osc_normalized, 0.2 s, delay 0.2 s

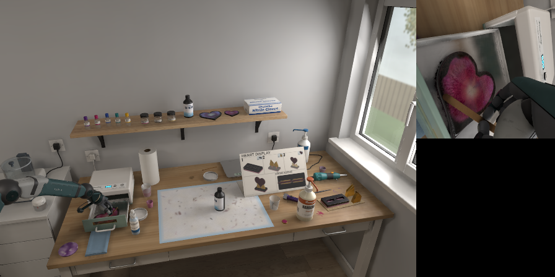R 624 458 63, 51 -26 -82, 3 96 -29, 0, tips 18 37 106, 19 57 107, 6 45 64. Base. Camera 790 -879 1121, 24 86 -45, 96 -28 -2

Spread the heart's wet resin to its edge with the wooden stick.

[-0.049, 0.011, 0.008, 0.031, -0.011, -0.010, 0.99, 0.000, 0.000, 0.000, 0.000, 0.000, 0.000, 0.000, 0.000, 0.000, 0.000, 0.000, 0.000]
